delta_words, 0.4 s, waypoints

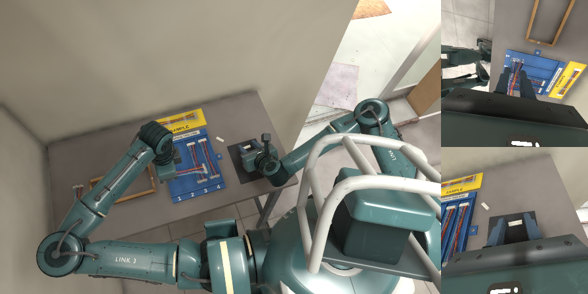R 100 992 520, -32 59 74, 92 1 39, 40. L -143 854 358, 0 100 -1, -30 1 95, 21. Base. Camera 1812, 1 89 46, 100 -1 0

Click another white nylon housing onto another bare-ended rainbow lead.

R down 2 tipaway 0 L away 1 tipaway 0 close 21 B500500500
